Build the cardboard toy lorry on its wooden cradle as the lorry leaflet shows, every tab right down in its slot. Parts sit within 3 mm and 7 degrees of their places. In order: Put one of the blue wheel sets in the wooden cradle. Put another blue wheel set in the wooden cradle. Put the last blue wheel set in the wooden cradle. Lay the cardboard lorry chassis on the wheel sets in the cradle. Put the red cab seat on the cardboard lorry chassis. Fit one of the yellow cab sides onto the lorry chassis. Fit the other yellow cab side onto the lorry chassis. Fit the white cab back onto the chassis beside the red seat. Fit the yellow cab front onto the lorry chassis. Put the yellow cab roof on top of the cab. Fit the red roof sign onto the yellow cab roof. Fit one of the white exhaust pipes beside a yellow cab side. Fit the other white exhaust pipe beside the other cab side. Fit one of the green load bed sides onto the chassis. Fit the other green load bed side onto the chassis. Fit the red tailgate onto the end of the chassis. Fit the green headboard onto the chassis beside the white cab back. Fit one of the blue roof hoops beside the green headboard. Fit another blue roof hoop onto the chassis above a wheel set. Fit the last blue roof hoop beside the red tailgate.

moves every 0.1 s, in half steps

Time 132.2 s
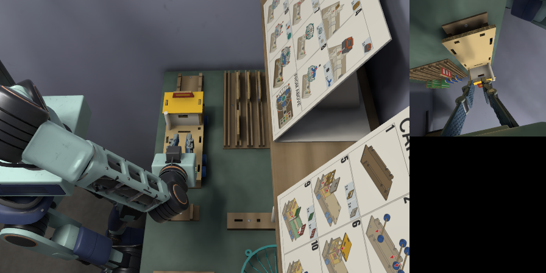C555 R476726398503550586400500504022e425617336

R580508414500506500500
R580508414500506500500
R578508413500506500504
R579508416500506500500
R579508418500506498500e536554488
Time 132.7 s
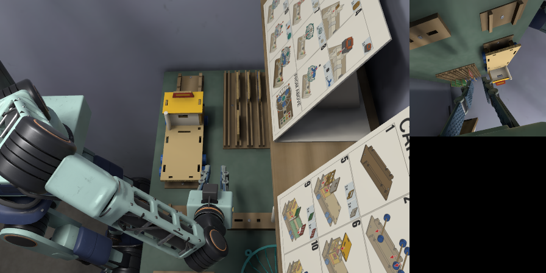C555 R497727374506550586400500508026e433630330

R583510415499506498500
R583510419500506500500
R582510420500506500500
R584514423500506498500
R574516439500506498500
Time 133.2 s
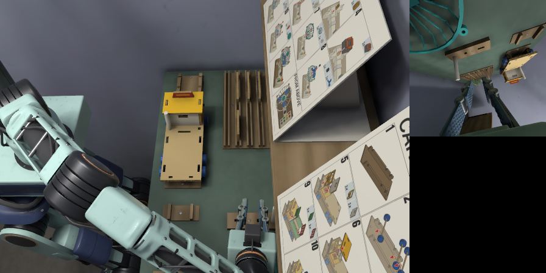C555 R519730351510550586401500512026e445652328

R561516457500506498500
R543516483
R525516506
R514512511
R508506508
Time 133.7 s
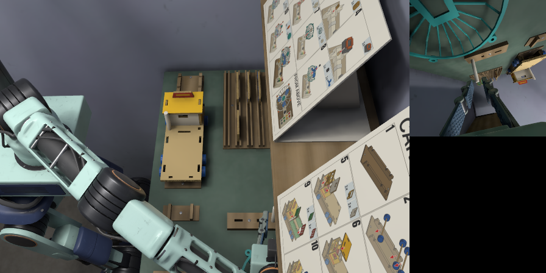C555 R529734346512550586401500514026e451667330

R503502503500502500500
hold
hold
hold
hold
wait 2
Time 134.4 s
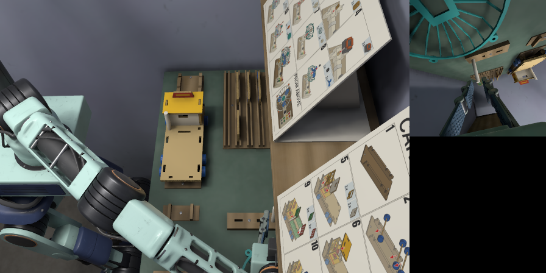C555 R529734347513550586401500515026e451666330

R502506511
R504512519
R505514524
R503512521
R502510519
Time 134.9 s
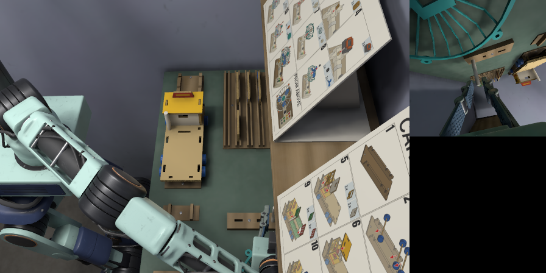C555 R530737352513550586401500515026e452665331

R501508513
R501506506
hold
R500500500
R500500500500500500474
hold
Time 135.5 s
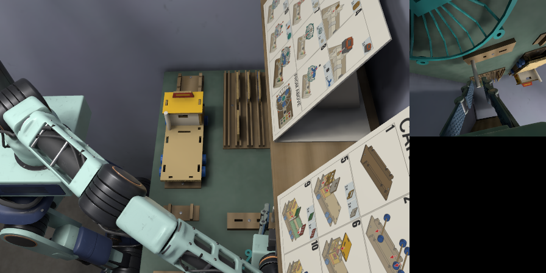C555 R530738353513550586401500515023e452665331

hold
hold
hold
hold
R500486500
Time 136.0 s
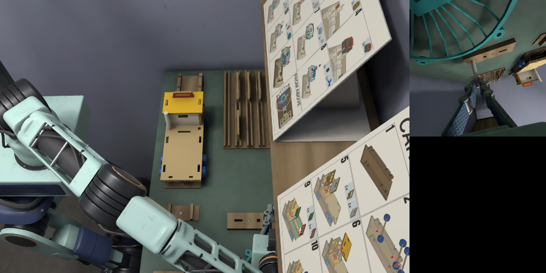C555 R530738353513550586401500515011e452665331

R500470500
R494462509
R483464521
R468470542500498498500
R453480563
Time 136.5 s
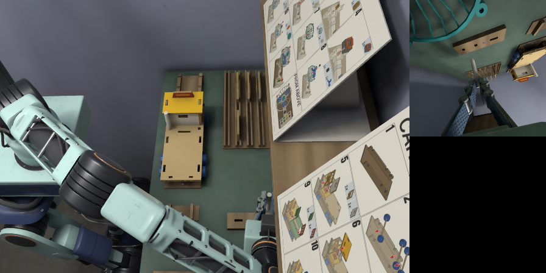C555 R526730360513550586401501514011e448652330

R441484579502498500500
R435482586502496500500
R434480591500494500500
R435480594
R436484592500496502500e477436528
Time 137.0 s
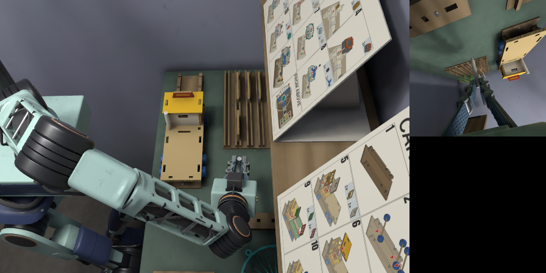C555 R509725384511550586401501512011e438632333

R436484592500496502500
R433486593500496502500
R434488591500496500500
R436488590500496500500
R441488587500496500500
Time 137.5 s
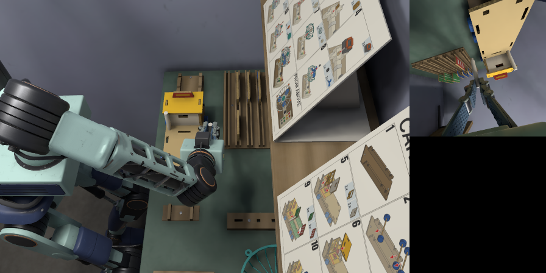C555 R491721409509550586400501510011e432618340

R447492580
R458498564501496502500
R476510542
R489520522
R494518507
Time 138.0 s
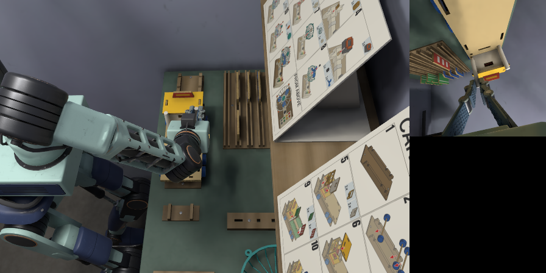C555 R483724422506550587400500507011e432616342

R498512501
hold
hold
hold
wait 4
R501502504
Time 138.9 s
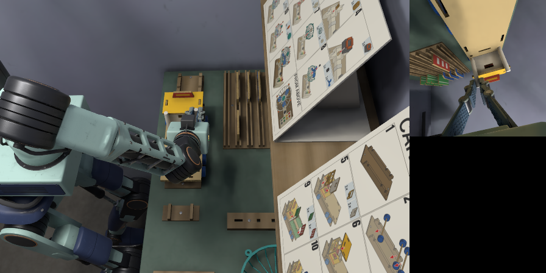C555 R483725422506550586400500507011e433617342

R501504506
R500506508
R500508508499500498500
R501510504
R500510502500500500500
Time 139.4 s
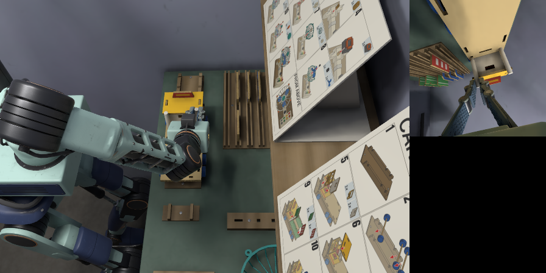C555 R483727424507550586400501507011e434619341

R500510500
R500510500
R500512500
R500510500
R500508500
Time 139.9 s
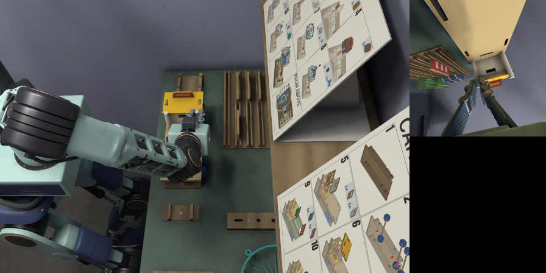C555 R483729424507550586400501507011e435621340

R500506500
R500506500
hold
hold
R500500500
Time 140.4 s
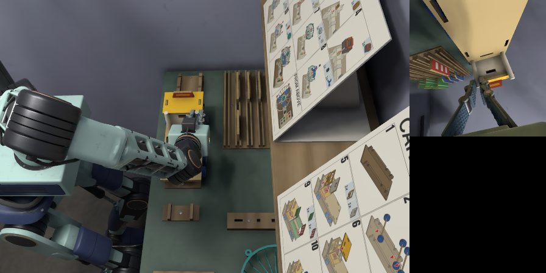C555 R483730424507550586400501507011e436622339

hold
hold
hold
R500500500500500500510
R500500500500500500507
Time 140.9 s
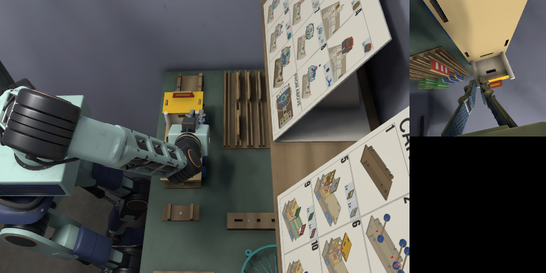C555 R483730424507550586400501507016e436622339

hold
hold
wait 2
R499494487
R498488473
R500482463501504506500
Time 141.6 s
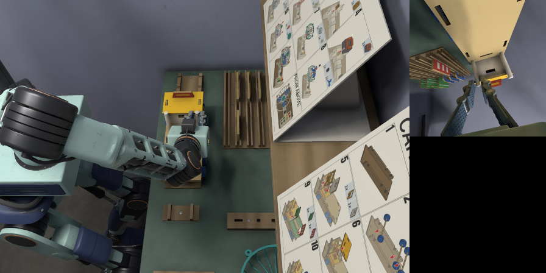C555 R483729421507550586400501507018e434620339

R506482466501508513500
R521488478504514526500
R537496492506520536500
R548502505507526549500
R550504514507530557500
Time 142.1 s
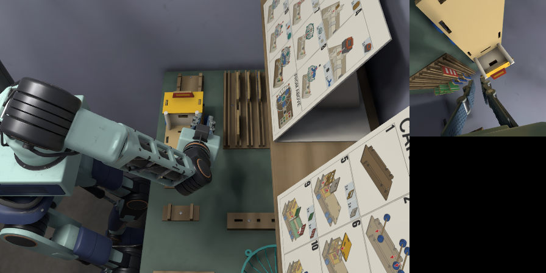C555 R490726416507548587407472522018e437620343

R551506518509530560500
R550508522509532560500
R548508523509532560500
R547508525508532561497
R549510526506530561500
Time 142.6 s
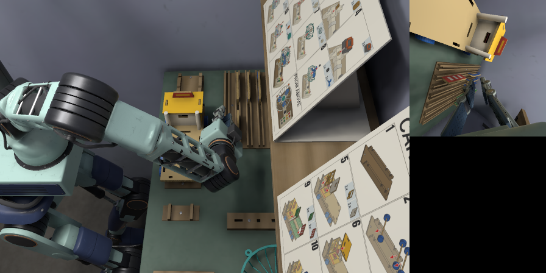C555 R504728422505544590446426540017e449626350

R549510528508530561500
R549508530508530563500
R547508529506530563500
R547510529506530561500
R547510529508528561500
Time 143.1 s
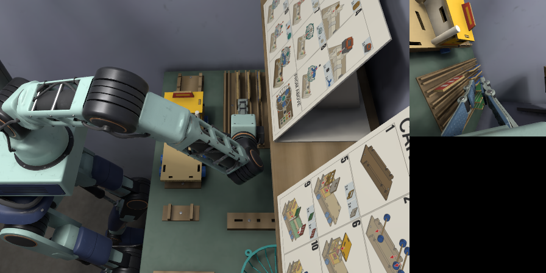C555 R517730430505540591508409540015e459633359

R549510528508528563500
R550510530508528563500
R546512531506526563500
R548512532508526563500
R548512532508526563500
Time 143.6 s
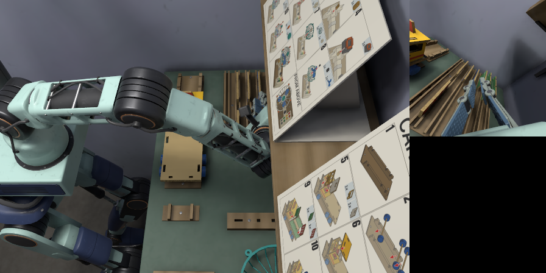C555 R530733438504536593567430525015e468643368

R548512532508526563500
R548512532506524563500
R546512531506524563500
R544512531505522559500
R538514529505520550500
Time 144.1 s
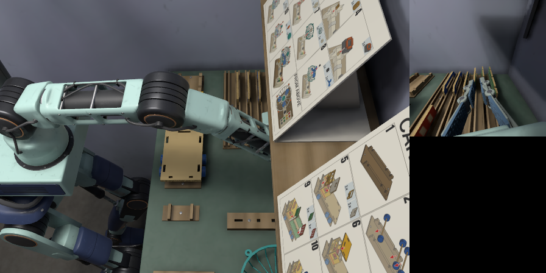C555 R542736447503532595598479504015e474656377

R528518529504514536500
R516522526503508523500
R509516516502506511500
R504508509501504504500
hold
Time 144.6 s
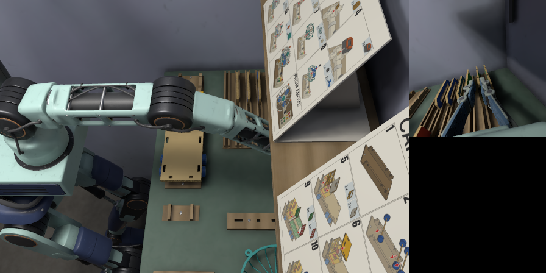C555 R547741452504531595600499496015e476664381

hold
hold
hold
hold
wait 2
R502512511
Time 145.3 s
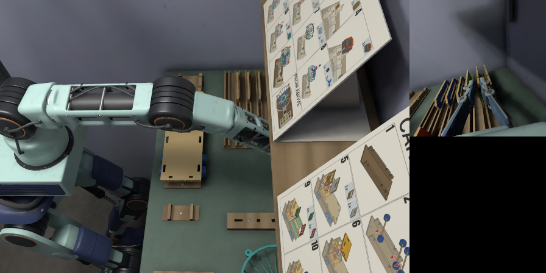C555 R547741453504531595600499496015e476664381

R501522523
R500528529
R502524525
R501522521
R500518516
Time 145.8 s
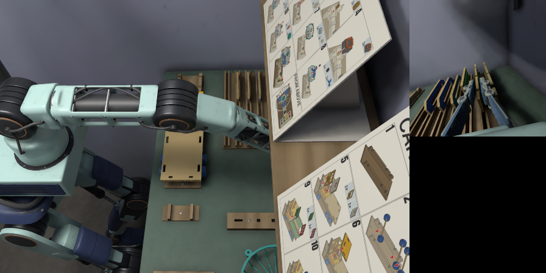C555 R547747459504531595600499496015e477669384

R500510508
hold
hold
R500500498500500502485
hold
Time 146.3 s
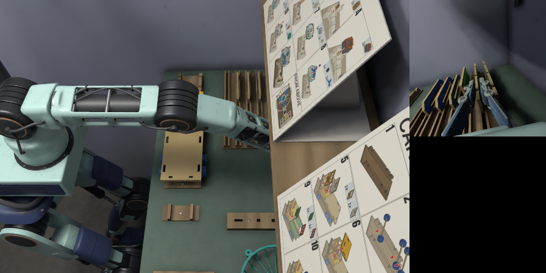C555 R547748460504531595600500496008e478671385

hold
hold
hold
hold
R500486502
R500470500
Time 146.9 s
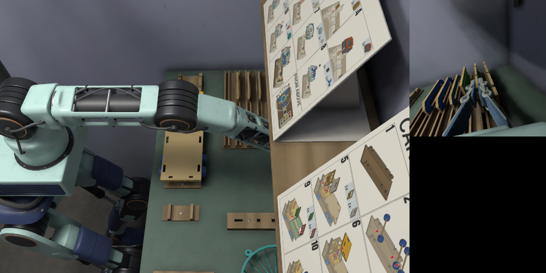C555 R547747460504530595600500496005e477670385

R500454492500502498500
R500448482502502499500e494454492
R497448458504500499500
R488450438507498497500
R469458421507500497500
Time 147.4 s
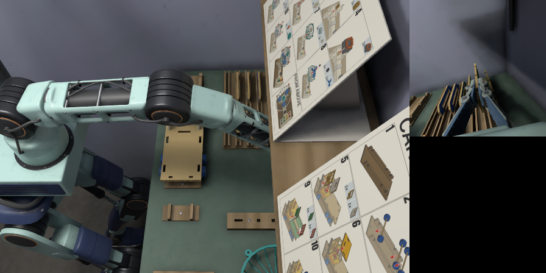C555 R546734451506528596600498495005e475658379

R449468420507500497500
R430476420
R420484422
R413490422498498501500
R415496423
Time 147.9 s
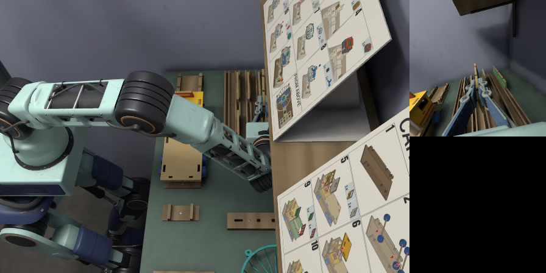C555 R528728430507526596600497493005e466642365

R416500421498496501500
R418502421498496501500
R418506419
R416504419498496501500
R415504425495496503500
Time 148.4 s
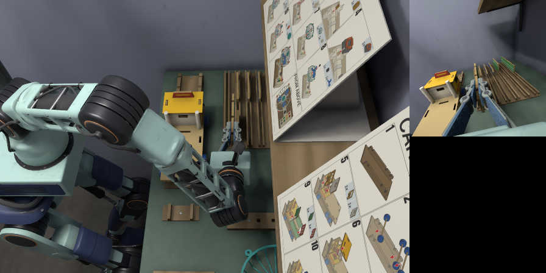C555 R505729408506528596600497494005e457633354

R409506432
R414510445
R425514460500496502500
R450520476
R472526489
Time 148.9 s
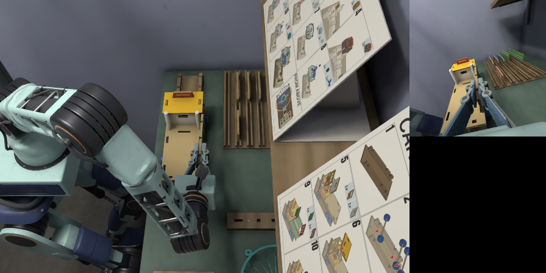C555 R485731395505530595600499495005e450630347

R489524495500498502500
R497514497
hold
R498500500498500500500
hold
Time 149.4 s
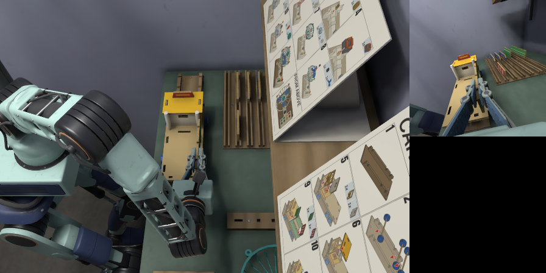C555 R483735394504531595600499496005e451632346

R500500500
hold
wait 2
R500502502
R501504506
R500506508
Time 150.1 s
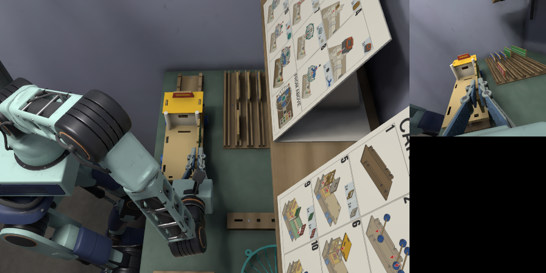C555 R483735395504531595600499496005e451632346

R500506508
R501508506
R500510502
R500512500
R500512500
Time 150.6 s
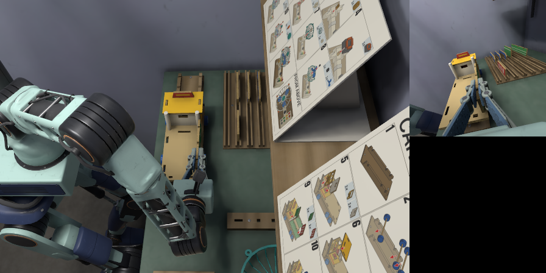C555 R483738396504531595600499496005e452634345

R500512500
R500510500
R500508500
R500506500
R500506500
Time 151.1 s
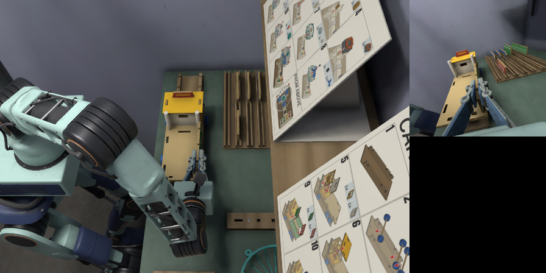C555 R483740396504531595600499496005e453636345

hold
hold
R500500500
hold
hold
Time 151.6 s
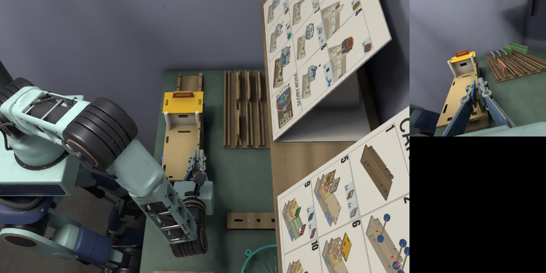C555 R483740396504531595600499496005e453636345

hold
R500500500500500500510
R500500500500500500507
hold
R500500500
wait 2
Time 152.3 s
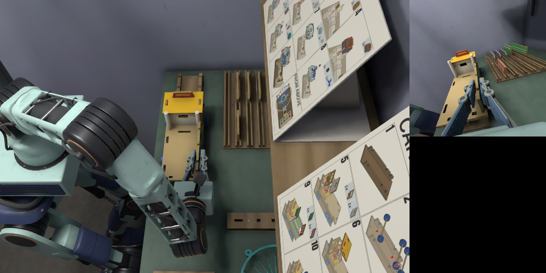C555 R483740396504531595600499496013e453636345

R500490490
R499480477
R497470467
R499464467
R511460486500500502500
